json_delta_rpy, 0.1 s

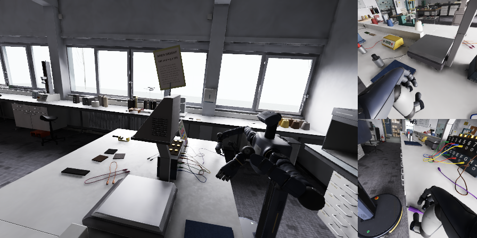R 303 -355 11, -39 25 -88, 55 83 -1, 11, tips 17 28 106, 18 66 108, 6 43 74, -10 40 66, -22 40 59. L 460 362 221, 31 -37 -88, -64 -76 10, 7, tips 17 -32 107, 18 -63 108, 6 -44 74, -10 -40 66, -22 -39 59. Base. Camera 641 1182 761, 11 -96 -25, -99 -13 7

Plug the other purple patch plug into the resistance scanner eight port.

{"right": {"position": {"x": -0.4, "y": -0.2, "z": -4.2}}}
